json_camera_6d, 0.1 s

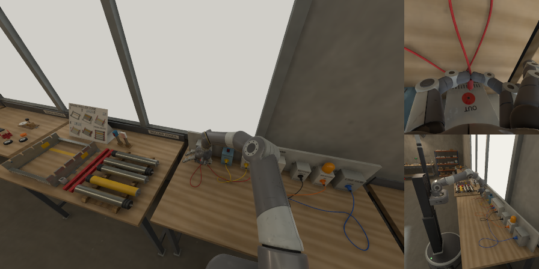R -15 206 1089, -19 68 71, -96 -29 2, 0, tips 0 -15 158, 30 114 166, 0 9 161, -30 113 166. Base. Camera 898, 0 -77 -64
{"arm": {"position": [-0.015, 0.206, 1.089], "rotation": [-0.225, 0.676, -0.701, -0.956, -0.293, 0.024], "gripper": 0.000, "thumb": [0.000, -0.015, 0.158], "index": [0.030, 0.114, 0.166], "middle": [0.000, 0.009, 0.161], "ring": [-0.030, 0.113, 0.166]}, "base": [0.000, 0.000, 0.000]}

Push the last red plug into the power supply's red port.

{"arm": {"position": [-0.010, 0.198, 1.093], "rotation": [-0.230, 0.677, -0.699, -0.956, -0.293, 0.030], "gripper": 0.000, "thumb": [0.000, -0.011, 0.156], "index": [0.030, 0.113, 0.166], "middle": [0.000, 0.003, 0.158], "ring": [-0.030, 0.113, 0.166]}, "base": [0.000, 0.000, 0.000]}
